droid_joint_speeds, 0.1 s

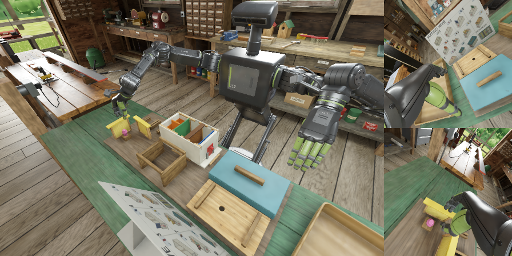R joints 114 38 -123 70 77 -91 119, 599 -401 148, 14 0 -99, 2 -100 0, 34, tips 15 23 124, 24 72 126, 7 71 125, -10 40 66, -21 39 60. L joints 101 76 -70 110 -97 87 -147, 451 365 252, 0 0 -100, -100 1 0, 96, tips 15 12 123, 21 -106 124, 4 -106 125, -13 -107 122, -28 -104 102. Torso joints 348. Base. Camera 917 359 646, -58 -51 -63, -64 77 -4

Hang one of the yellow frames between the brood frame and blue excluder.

[-0.16, 0.01, 0.00, -0.28, -0.06, 0.19, -0.18, 0.65, 0.000, 0.000, 0.000, 0.000, 0.000, 0.000, 0.000, 0.000, 0.000, 0.000, 0.000, 0.000, 0.000, 0.000, 0.000, 0.00, 0.00, 0.00, 0.00, 0.00, 0.00, 0.00, 0.00, 0.000, 0.000, 0.000, 0.000, 0.000, 0.000, 0.000, 0.000, 0.000, 0.000, 0.000, 0.000, 0.000, 0.000, 0.000, 0.000, 0.000, 0.000, 0.00]
